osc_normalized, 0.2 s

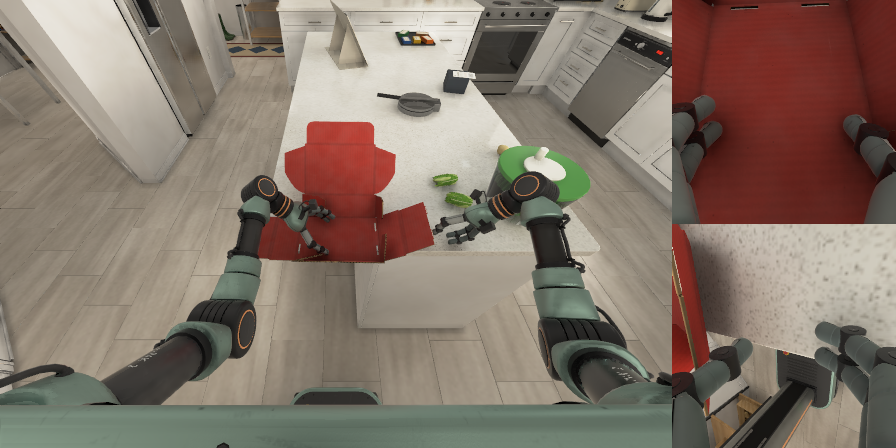R 544 -316 47, 10 53 -85, 4 -85 -52, 50, tips 0 -34 145, 12 33 147, -12 33 147. L 565 28 22, -2 -69 -72, -99 9 -6, 103, tips 0 59 146, 12 -63 147, -12 -60 147. Base. Head 0 52. Camera 127 -1 631, 62 0 -79, 0 -100 0

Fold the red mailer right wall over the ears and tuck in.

[0.003, -0.001, -0.002, 0.000, 0.000, 0.000, 0.20, 0.000, 0.000, 0.000, 0.000, 0.000, 0.000, 0.000, 0.000, 0.000, 0.005, 0.008, 0.177, 0.000, 0.000, 0.000, -0.70, 0.000, 0.023, -0.008, 0.000, 0.000, 0.000, 0.000, -0.007, 0.000, 0.000, 0.000, 0.000, 0.000, 0.000]
